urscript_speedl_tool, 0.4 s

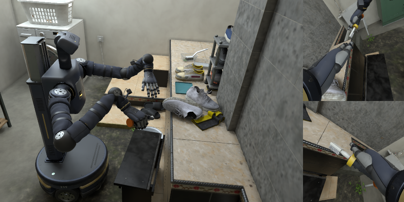R -11 732 901, 18 98 -11, 90 -21 -39, 0, tips 65 96 78, 21 42 88, 5 38 83, -11 38 76, -29 41 67. L 5 706 1225, -9 98 -17, -29 14 95, 30, tips 55 -104 74, 27 -143 97, 4 -154 102, -18 -145 98, -40 -123 85. Base. Camera 1564, 3 53 85, 100 -6 0

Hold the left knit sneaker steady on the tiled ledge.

speedl(in_tool([0.000, 0.000, 0.000, 0.00, 0.00, 0.00]), a=5) # right
rq_move(255) # right
set_thumb([0.000, 0.000, 0.000]) # right
set_index([0.000, 0.000, 0.000]) # right
set_middle([0.000, 0.000, 0.000]) # right
set_ring([0.000, 0.000, 0.000]) # right
set_little([0.000, 0.000, 0.000]) # right
speedl(in_tool([0.000, 0.000, 0.000, 0.00, 0.00, 0.00]), a=5) # left
rq_move(176) # left
set_thumb([0.000, 0.000, 0.000]) # left
set_index([0.000, 0.000, 0.000]) # left
set_middle([0.000, 0.000, 0.000]) # left
set_ring([0.000, 0.000, 0.000]) # left
set_little([0.000, 0.000, 0.000]) # left
set_base([0.000, 0.000, 0.066])
